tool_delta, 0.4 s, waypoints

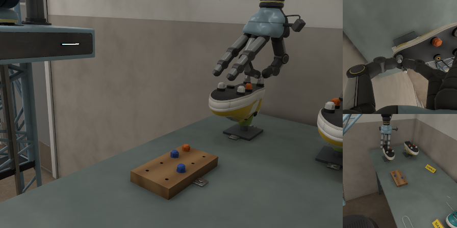R 250 121 777, 0 100 1, -89 1 -45, 10, tips 0 -18 158, 30 125 157, 0 16 160, -30 124 157. Camera 1083, 2 30 96, 100 -6 0

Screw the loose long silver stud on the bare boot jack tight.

R500500500500500509490t500505500i500500500m500494500r500500500
